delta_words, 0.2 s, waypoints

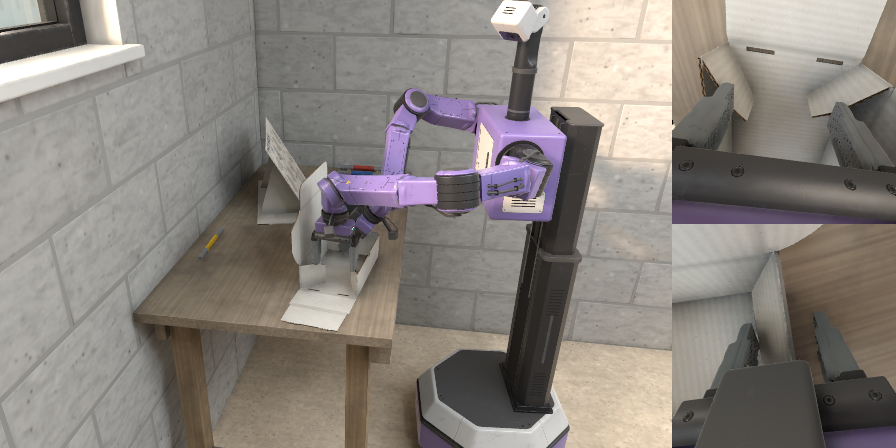R 35 761 1498, -55 79 27, 29 -12 95, 56. L 0 720 1289, 1 100 0, -94 1 33, 92. Base. Camera 801, 0 43 90, 100 0 0

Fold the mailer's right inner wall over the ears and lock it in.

R left 2 down 3 away 1 tipaway 0 close 1 L left 1 down 10 tipaway 0 open 1
